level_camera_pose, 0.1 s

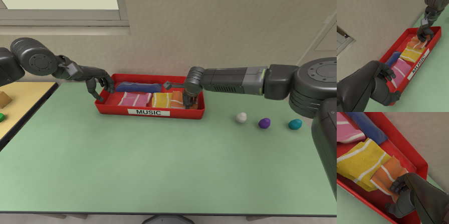R 90 486 477, 5 98 -17, 0 17 98, 35, tips 15 22 124, 21 72 125, 4 72 125, -13 72 122, -27 74 109. L -239 339 406, 8 100 1, -47 5 -88, 35, tips 15 -22 124, 21 -72 125, 4 -72 125, -13 -73 122, -27 -75 109. Base. Head 0 40. Camera 515, 0 73 68, 100 0 0
R523622369505598483500517598035t500500500i500500500m500500500r500500500l500500500 L440585352508600501453505412035t500500500i500500500m500500500r500500500l500500500 B500500500 E500500

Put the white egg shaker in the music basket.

R523620369505598483500517598035l500501500
